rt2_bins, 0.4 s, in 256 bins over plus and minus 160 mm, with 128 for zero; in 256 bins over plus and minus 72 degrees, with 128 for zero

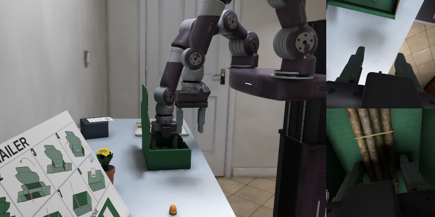R 445 -5 19, 0 0 -100, 100 -2 0, 69. L 393 177 162, 1 0 -100, -100 0 -1, 58. Base. Camera 639 1087 413, -17 -97 -19, -99 17 1

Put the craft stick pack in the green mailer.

0 126 122 182 128 128 128 67 128 128 128 128 128 128 96 128 128 128
